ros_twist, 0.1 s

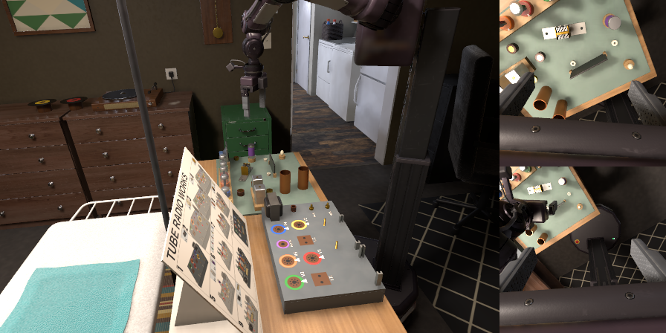R 435 88 574, 0 0 -100, 0 -100 0, 110. L 449 233 260, 0 0 -100, -12 -99 0, 110. Base. Camera 41 1250 595, 35 -81 -46, -93 -38 -5

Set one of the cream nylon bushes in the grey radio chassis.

right_twist: {linear: {x: 0.000, y: 0.000, z: 0.000}, angular: {x: 0.00, y: 0.00, z: 0.00}}
right_gripper: {position: 0.110}
left_twist: {linear: {x: -0.009, y: -0.091, z: -0.208}, angular: {x: -0.01, y: 0.01, z: 0.07}}
left_gripper: {position: 0.070}
cmd_vel: {linear: {x: 0.000, y: 0.000}, angular: {z: 0.00}}
